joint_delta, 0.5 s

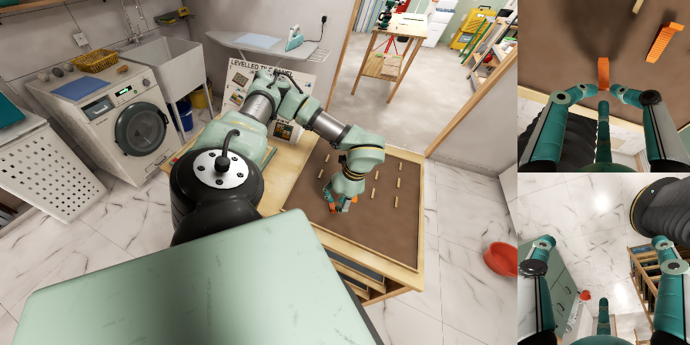R joints -8 101 11 115 -113 107 82, 345 -477 267, 0 0 -100, 0 100 0, 142, tips 0 -82 147, 71 41 147, -71 41 147. L joints 74 62 -96 114 -132 89 36, 411 325 65, 0 0 -100, 99 13 0, 22, tips 0 20 147, 16 -10 147, -16 -10 147. Torso joints 492. Base. Head 71 50. Camera 50 72 643, 21 61 -76, 95 -33 0

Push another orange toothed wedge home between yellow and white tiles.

L498503500498501497497501t500501500i500500500m499499500 B500500500 E500500
